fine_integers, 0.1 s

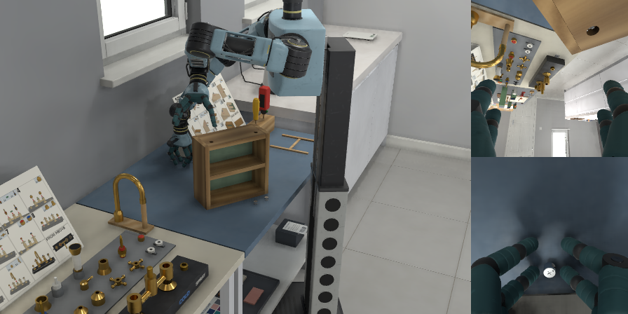R 459 -270 838, 0 0 -100, 87 -50 0, 23, tips 19 -19 131, 19 20 131, -19 20 131, -19 -20 131. L 381 69 1157, 7 70 -71, -100 9 0, 112, tips 19 66 131, 19 -66 131, -19 -66 131, -19 65 132. Base. Camera 276 1850 1869, -2 -90 -43, -100 2 0
45934,-27039,83788,-27183,-15740,42,2314,1857,-1932,13109,1857,2002,13071,-1857,1988,13075,-1857,-1956,13093,38070,6934,115664,-16693,18316,6851,11170,1884,6594,13146,1857,-6555,13108,-1857,-6563,13104,-1857,6534,13155,0,0,0

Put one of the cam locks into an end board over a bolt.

45932,-27036,83792,-27184,-15743,41,1472,1857,-1518,13106,1857,1657,13071,-1857,1643,13074,-1857,-1523,13091,38059,6936,115668,-16695,18317,6850,11129,1883,6533,13118,1857,-6564,13100,-1857,-6554,13111,-1857,6572,13141,20,-2,5
